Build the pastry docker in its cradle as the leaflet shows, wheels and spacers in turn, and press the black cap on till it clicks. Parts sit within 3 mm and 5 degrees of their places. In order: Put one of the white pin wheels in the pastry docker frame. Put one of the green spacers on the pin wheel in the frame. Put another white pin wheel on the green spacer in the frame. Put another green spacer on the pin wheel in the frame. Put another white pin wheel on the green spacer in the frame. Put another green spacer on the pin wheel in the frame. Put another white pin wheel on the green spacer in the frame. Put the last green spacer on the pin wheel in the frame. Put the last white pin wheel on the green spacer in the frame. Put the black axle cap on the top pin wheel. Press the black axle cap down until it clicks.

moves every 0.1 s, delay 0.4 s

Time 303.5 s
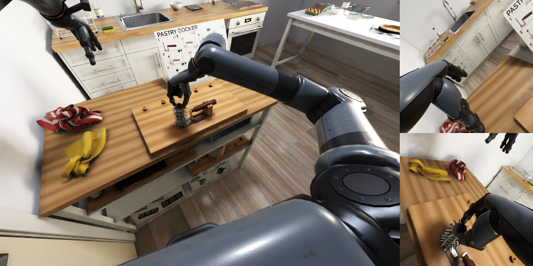C552 R482593359493598484410501544009t517529624i525564625m506544575r487540566e584565316 L406561390500600500528500404096t517513622i529394623m506393625r482393621e400530281

Rt501511497i499489496m500500497r500500497
Rt502513496i499488496
Rm500500497r500500497
Rt503512497m500500497r500500497
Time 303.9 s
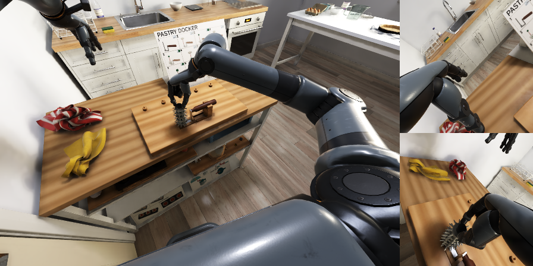C552 R482593359493598484410501544007t516530624i525562625m506544575r487540566e585565316 L406562390500600500528500404096t517513622i529394623m506393625r482393621e400530281

Rm500500497
Rm500500497r500500497
R500497500
R500495500t502508498i499492498m500500497r500500497
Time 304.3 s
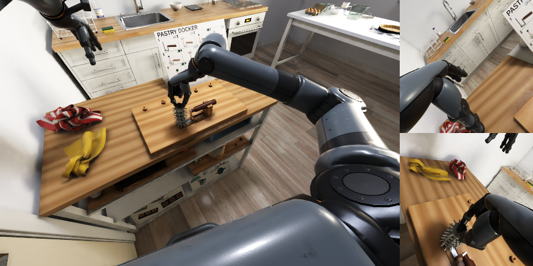C552 R482593359493598484410501544004t516531623i525561624m506544571r487540563e585565316 L406562390500600500528500404096t517513622i529394623m506393625r482393621e400530281

Rt502506499i499494499m500500497
Rm500500497r500501498
Ri499493498m500501498
hold
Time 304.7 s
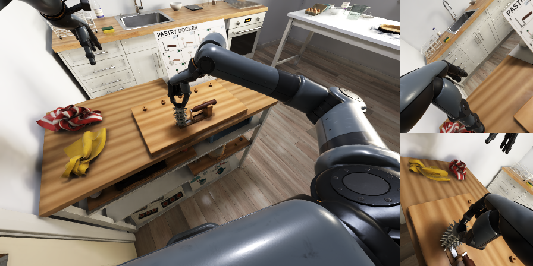C552 R482593359493598484410501544004t516531623i525561624m506544568r487540560e584565316 L406562390500600500528500404096t517513622i529394623m506393625r482393621e400530281

R500499499t502506498r500501499
R500495499
R500490500
R499486502
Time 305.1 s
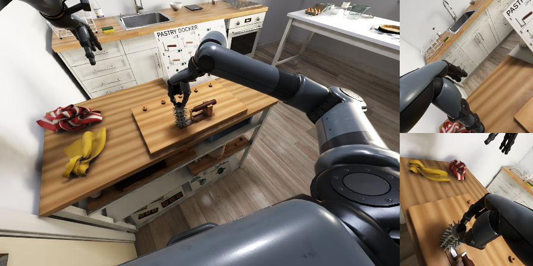C552 R482592359493598484410501544005t516531623i525561625m506544565r487541558e584565316 L406562390500600500528500404096t517513622i529394623m506393625r482393621e400530281

R498485504
R497485507
R497485509e494490505
R498491505e497492503
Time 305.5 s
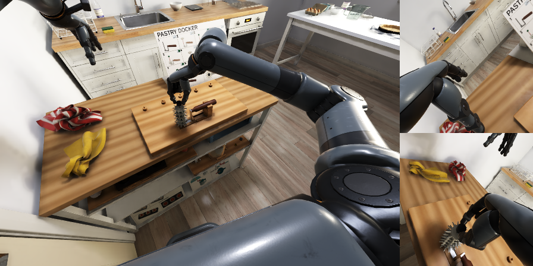C552 R482589359493598484410501544006t516530623i525561625m506545564r487542557e584564316 L406562390500600500528500404096t517513622i529394623m506393625r482393621e400530281

Re499498501
hold
R500499500
R500501499
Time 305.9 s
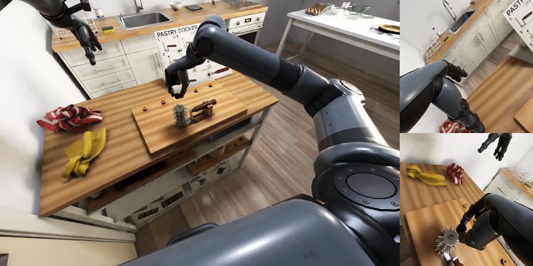C552 R481583362493598484410501544006t516530623i525561625m506545564r487542557e582561318 L406562390500600500528500404096t517513622i529394623m506393625r482393621e400530280

R502507495
R504514492
R504517493
R503517495
R500514499
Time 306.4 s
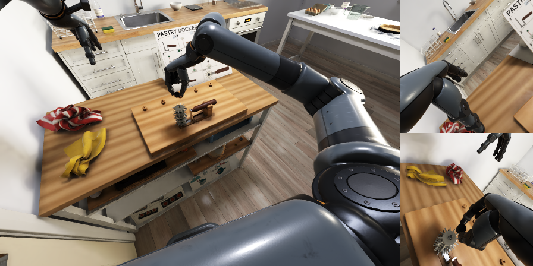C552 R481583362493598484410501544006t516530623i525561625m506545564r487542557e582560318 L406561390500600500528500404096t517513622i529394623m506393625r482393621e400530281

R497510501
R498507501
R500505501t502505499i500495498
R501503500t501502500i500498500
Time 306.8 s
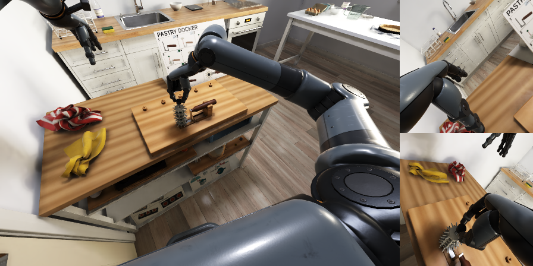C552 R482589359493598484410501544006t516530623i525561625m506545564r487542557e584563316 L406561390500600500528500404096t517513622i529394623m506393625r482393621e400530281

R502501498t500499500i500501500
Rt500499500i500501500
Rt500498500i500502500
Rt500497500i500502500
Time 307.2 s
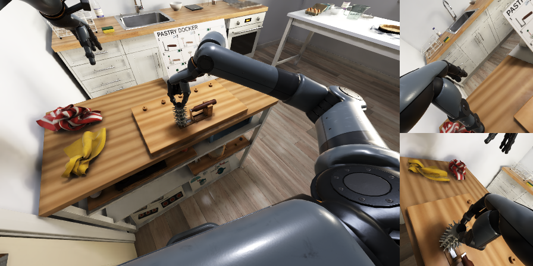C552 R481593360493598484410501544006t516530623i525561625m506545564r487542557e584564316 L406561390500600500528500404096t517513622i529394623m506393625r482393621e400530281

Rt500495500i501506500m500500502r500499502
R500500500t500496500m500499505r500499505
Rt500498500m500499507r500499505
R500499500i500501500m500499507r500499506
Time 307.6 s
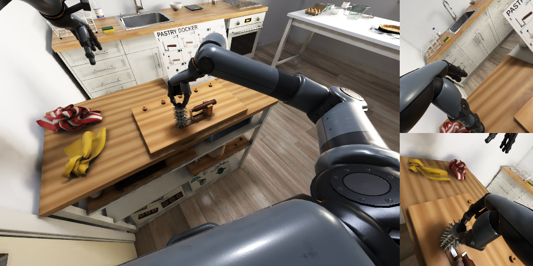C552 R482593359493598484410501544008t516529623i525563625m506545564r487542557e585565316 L406561390500600500528500404096t517513622i529394623m506393625r482393621e400530281

R500491500m500500505r500499505
R501484499m500500503
R509486496m500500502r500500502
R516493493r500500501
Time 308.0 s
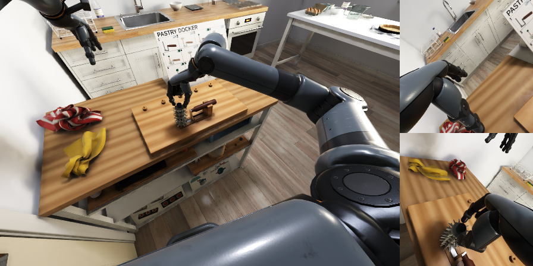C552 R482593359493598484410501544015t516524623i525568625m506544569r487541561e585565316 L406561390500600500528500404096t517513622i529394623m506393625r482393621e400530281

R514501494r500500501
R507506496
R502507499
R500505500
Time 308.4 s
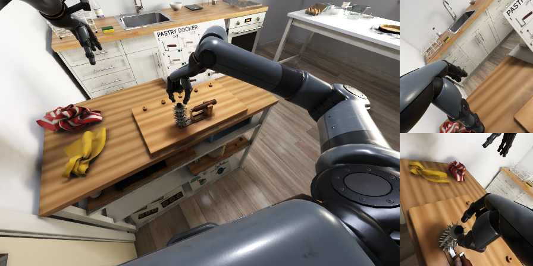C552 R483589359493598484410501544015t516524623i525568625m506544574r487540566e586563316 L406561390500600500528500404096t517513622i529394623m506393625r482393621e400530280

R500506500
R500507500
R500508500
R500509500i500502500
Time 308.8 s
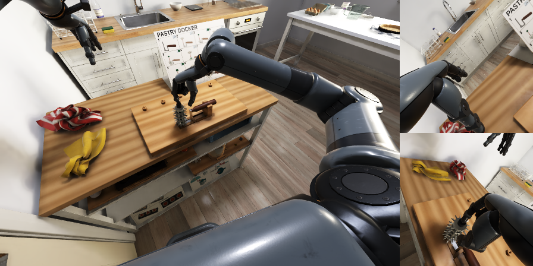C552 R487590357493598484410501544015t516524623i525568625m506544575r487540567e589563313 L406561390500600500528500404096t517513622i529394623m506393625r482393621e400530281

R500510500
R500512500
R501513500i500504501
R501514500
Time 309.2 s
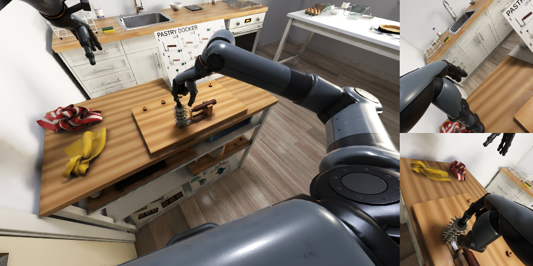C552 R487590357492599485410500544014t516524623i525567625m506544575r487540567e589563313 L406561391500600500528500404096t517513622i529394623m506393625r482393621e400530281

Ri500506502
hold
Ri501507503
hold
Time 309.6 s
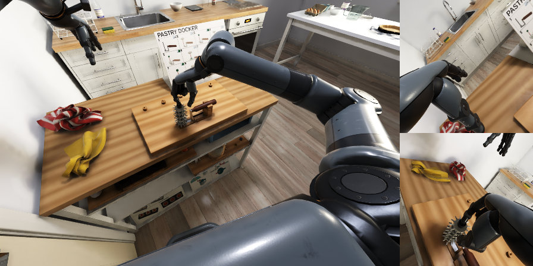C552 R486590358491599485410499544013t516524623i525565623m506544575r487540567e589564314 L406561391500600500528500404096t517513622i529394623m506393625r482393621e400530281

R502513500i501508503
R502507500i501509503
R501501500
R496496502
R490494504
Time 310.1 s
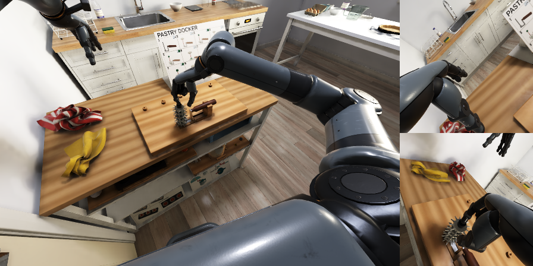C552 R486590358491599485410498544013t516524623i525565624m506544575r487540567e589564314 L406561391500600500528500404096t517513622i529394623m506393625r482393621e400530281

R487498504i500499499
R488505504i500495498
R493510502
R498511501t500502500i499492499
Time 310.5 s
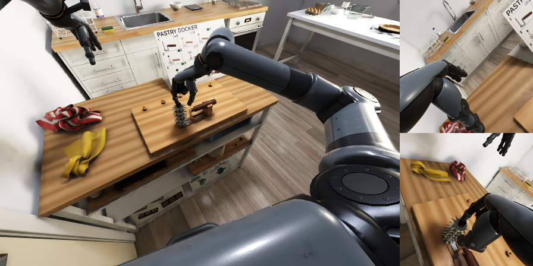C552 R486589357493598484410501544017t516524623i526574627m506544575r487540567e589563313 L406561390500600500528500404096t517513622i529394623m506393625r482393621e400530280

R500509500t500504500
R500504500
Rt500504500i499495500
Rt500503500i499495500
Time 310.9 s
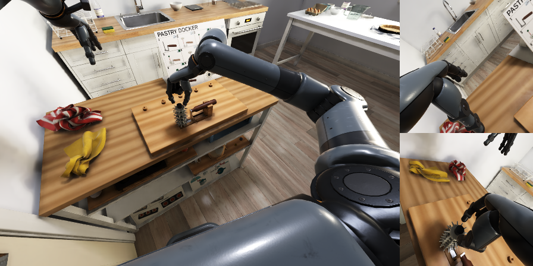C552 R482591359494598484410501544015t516524623i526569625m506544575r487540567e584564316 L406561390500600500528500404096t517513622i529394623m506393625r482393621e400530281

Rt500503500i499495500
Rt501500500i500499500
Rt501505499i500495498m500500499r500500499
Rt501510497i499490496m500500497r500500497
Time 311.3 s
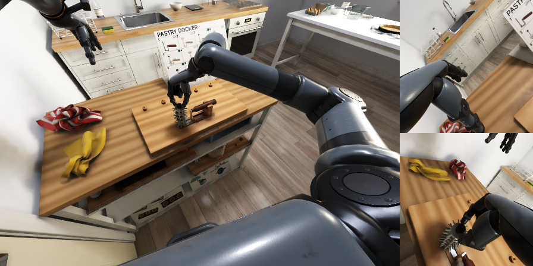C552 R482593359493598484410501544008t516529623i525562625m506544575r487540567e584565316 L406561390500600500528500404096t517513622i529394623m506393625r482393621e400530281

R500501500t501513496i499487495
Rm500500497r500500497
Ri499488496m500500497r500500497
Rm500500497r500500497
Rm500500497r500500497
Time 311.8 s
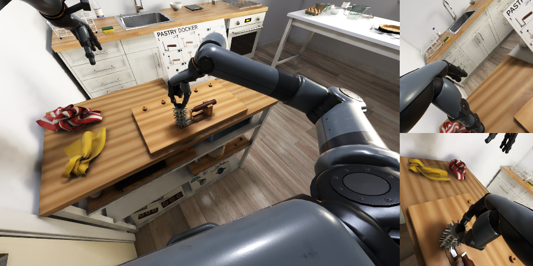C552 R482593359493598484410501544005t516530623i525560625m506544573r487540565e584565316 L406561390500600500528500404096t517513622i529394623m506393625r482393621e400530281

R500497500m500500497r500500497
R500495500
Rt503511497m500500497r500501498
R500497499
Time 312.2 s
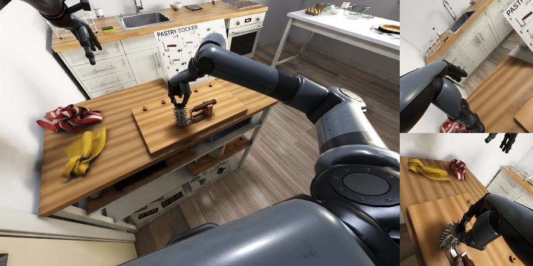C552 R482593359493598484410501544004t516531623i525559625m506544569r487540561e584565316 L406561390500600500528500404096t517513622i529394623m506393625r482393621e400530281

hold
Rm500501498r500501499
hold
hold
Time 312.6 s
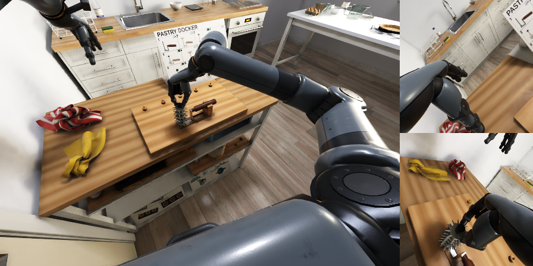C552 R482592359493598484410501544004t515531623i525559625m506544566r487541558e584565316 L406561390500600500528500404096t517513622i529394623m506393625r482393621e400530280

R500500500r500501499
R500501500t502509498i499491497
R499502499t501504499i500496499
R499503499t500499500i500501500r500499501
Rt500499500i500501500
Rt500498500i500502500
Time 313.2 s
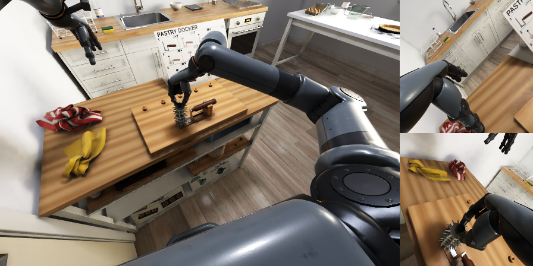C552 R482592359493598484410501544004t515531623i525559625m506545564r486542557e584565316 L406561390500600500528500404096t517513622i529394623m506393625r482393621e400530280

Rt500498500i500502500
Rt501495500i501506500m500500501r500500501
Rt501489500i501512500m500499505r500499504
R500499500t501499500i500503500m500498507r500499505
R501491500t501496500i501505500m500499508r500499506
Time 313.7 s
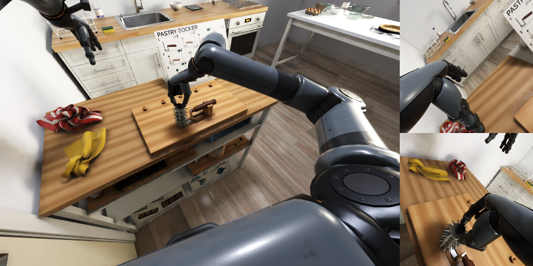C552 R482593359493598484410501544008t515528623i525561625m506545564r487542558e584565316 L406561390500600500528500404096t517513622i529394623m506393625r482393621e400530281

R501482499t501493500i501507500m500500506r500500505
R504474498t501491500i501511500m500501504r500500504e503487501
R508469496e505484500
R518467492e515482494
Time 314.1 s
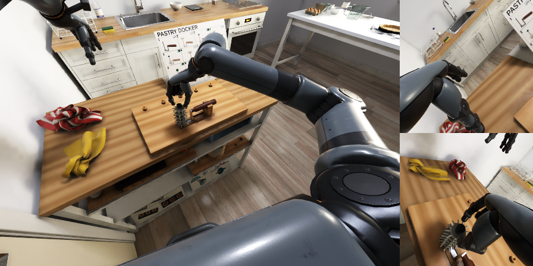C552 R482593359493598484410501544017t516522623i525569625m506543569r487541562e584565316 L406561390500600500528500404096t517513622i529394623m506393625r482393621e400530281

R529466488m500500501e523481488
R536467485e527482483
R538469485
R531475487
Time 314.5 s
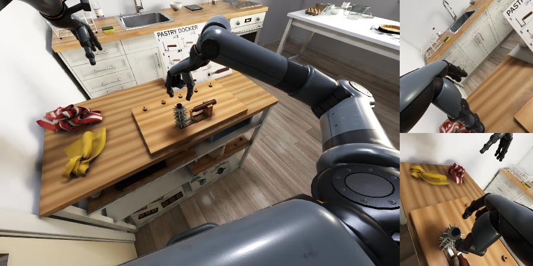C552 R484581358493598484410501544030t517515623i526579625m506544574r487540566e586561316 L406562390500600500528500404096t517513622i529394623m506393625r482393621e400530280

R521483491
R510491496
hold
hold
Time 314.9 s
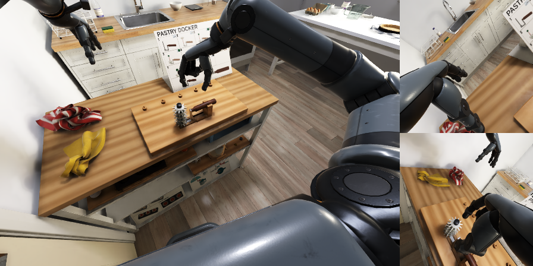C552 R499567352493599485410501544031t517514623i526579625m506544575r487540566e596552309 L406561390500600500528500404096t517513622i529394623m506393625r482393621e400530281

hold
hold
hold
hold
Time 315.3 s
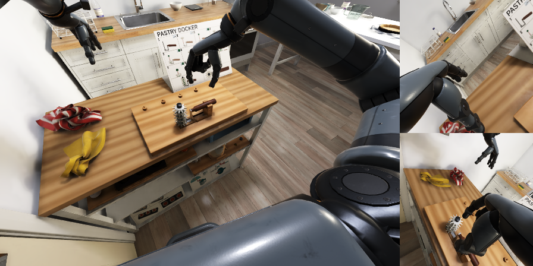C552 R503564350493598484410501544031t517514623i526579625m506544575r487540566e600549305 L406561390500600500528500404096t517513622i529394623m506393625r482393621e400530281

hold
hold
hold
hold
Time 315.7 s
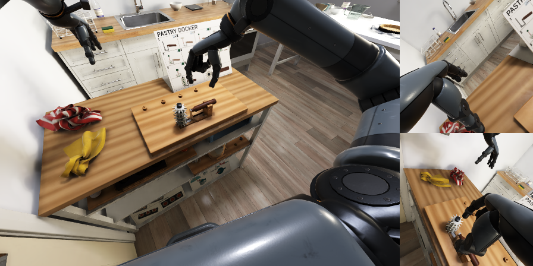C552 R503564350493598484410501544031t517514623i526579625m506544575r487540566e600549306 L406561390500600500528500404096t517513622i529394623m506393625r482393621e400530281

hold
hold
hold
hold
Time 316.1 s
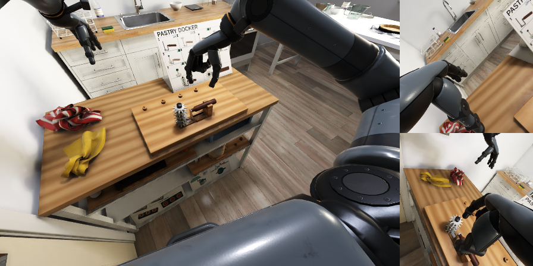C552 R503564350493598484410501544031t517514623i526579625m506544575r487540566e600549306 L406561390500600500528500404096t517513622i529394623m506393625r482393621e400530281

hold
hold
hold
hold
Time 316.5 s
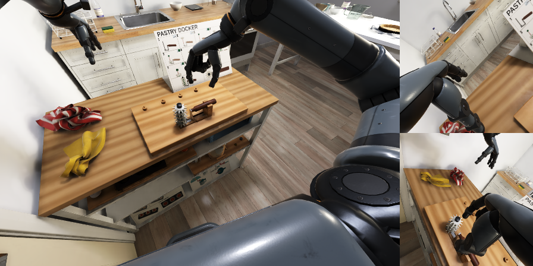C552 R503564350493598484410501544031t517514623i526579625m506544575r487540566e600549306 L406561390500600500528500404096t517513622i529394623m506393625r482393621e400530281

done
